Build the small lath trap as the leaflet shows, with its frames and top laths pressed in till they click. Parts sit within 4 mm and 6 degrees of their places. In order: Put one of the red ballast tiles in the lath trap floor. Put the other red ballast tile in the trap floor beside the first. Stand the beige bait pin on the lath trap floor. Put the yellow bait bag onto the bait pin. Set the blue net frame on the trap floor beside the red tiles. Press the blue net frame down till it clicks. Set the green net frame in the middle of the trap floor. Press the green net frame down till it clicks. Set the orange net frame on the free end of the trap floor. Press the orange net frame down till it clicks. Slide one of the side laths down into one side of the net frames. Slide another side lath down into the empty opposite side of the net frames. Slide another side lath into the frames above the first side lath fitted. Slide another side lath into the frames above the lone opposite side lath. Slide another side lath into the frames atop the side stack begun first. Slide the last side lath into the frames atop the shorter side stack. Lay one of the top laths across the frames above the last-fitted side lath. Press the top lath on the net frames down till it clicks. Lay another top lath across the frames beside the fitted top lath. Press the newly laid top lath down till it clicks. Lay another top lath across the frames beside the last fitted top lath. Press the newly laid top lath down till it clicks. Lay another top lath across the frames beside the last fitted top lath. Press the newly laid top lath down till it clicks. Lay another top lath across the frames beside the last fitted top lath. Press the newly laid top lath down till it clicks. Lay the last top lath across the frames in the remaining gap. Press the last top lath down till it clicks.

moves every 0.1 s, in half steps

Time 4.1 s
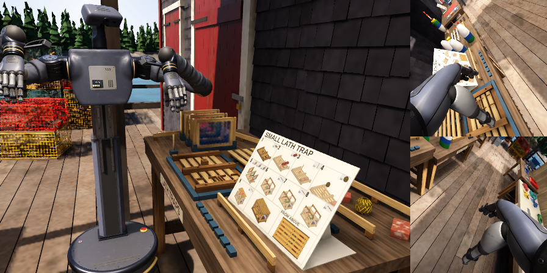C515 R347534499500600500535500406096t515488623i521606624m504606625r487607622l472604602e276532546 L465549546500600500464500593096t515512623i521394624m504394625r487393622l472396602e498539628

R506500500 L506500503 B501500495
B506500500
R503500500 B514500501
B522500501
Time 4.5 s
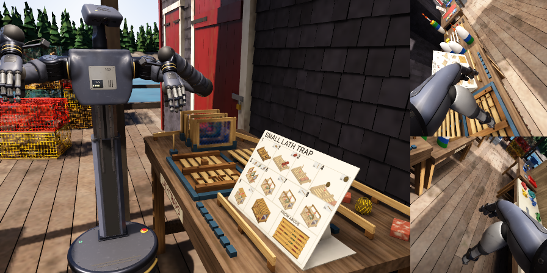C515 R347534498500600500535500406096t515488623i521606624m504606625r487607622l472604602e277532544 L466549543500600500465500594096t515512623i521394624m504394625r487393622l472396602e499539624

B530500500
B538500500
B545500500
B550500500
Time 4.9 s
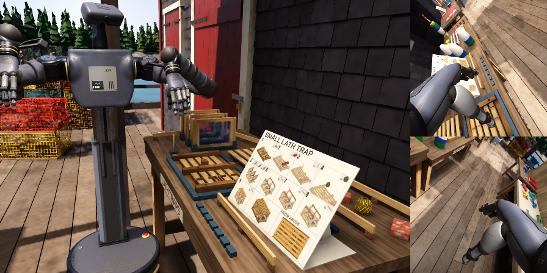C515 R352534482500600500535500406096t515488623i521606624m504606625r487607622l472604602e282532529 L472549528500600500465500594096t515512623i521394624m504394625r487393622l472396602e504539609

B555500500
B560500500
B563500500
B566500500
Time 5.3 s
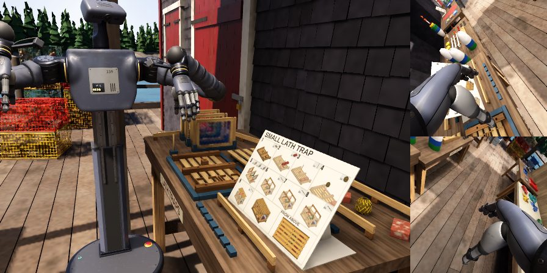C515 R361534458500600500535500406096t515488623i521606624m504606625r487607622l472604602e291532505 L481549503500600500465500594096t515512623i521394624m504394625r487393622l472396602e513539585

B568500500
B568500500
B567500500
B566500500
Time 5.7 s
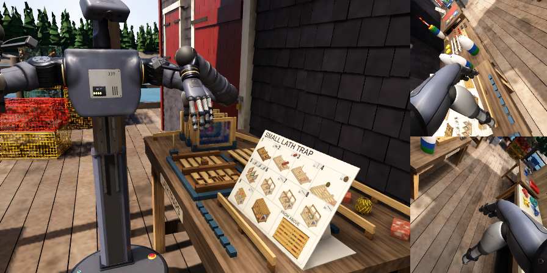C515 R372534429500600500535500406096t515488623i521606624m504606625r487607622l472604602e302532477 L491549475500600500465500594096t515512623i521394624m504394625r487393622l472396602e524539557

B564500500
B560500500
B555500500
B550500500
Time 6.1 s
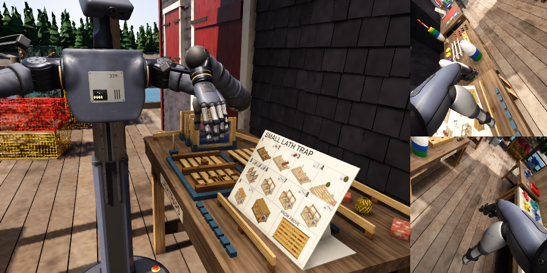C515 R381535404500600500535500406096t515488623i521606624m504606625r487607622l472604602e311532451 L501549449500600500465500594096t515512623i521394624m504394625r487393622l472396602e533539531

B544500500
B538500500
B531500500
B523500500
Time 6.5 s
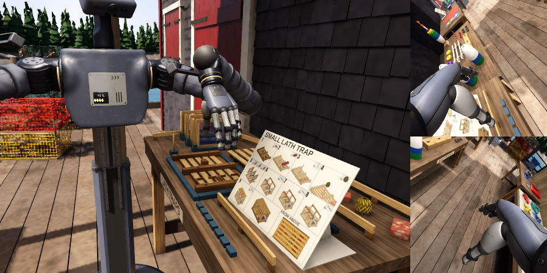C515 R387535388500600500535500406096t515488623i521606624m504606625r487607622l472604602e317532435 L507549433500600500465500594096t515512623i521394624m504394625r487393622l472396602e539539515

B514500500
B506500500
B501500503
B500500508
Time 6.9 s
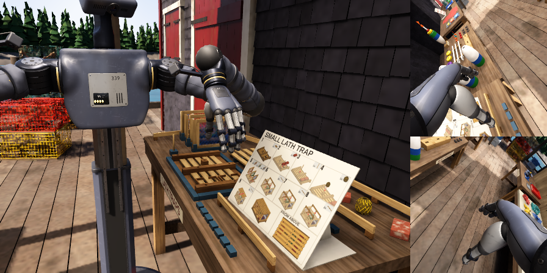C515 R389534384500600500535500406096t515488623i521606624m504606625r487607622l472604602e318532431 L508549430500600500465500594096t515512623i521394624m504394625r487393622l472396602e540539512

B500500515
B500500523
L504502499 B500500530
R504500502 B500500536
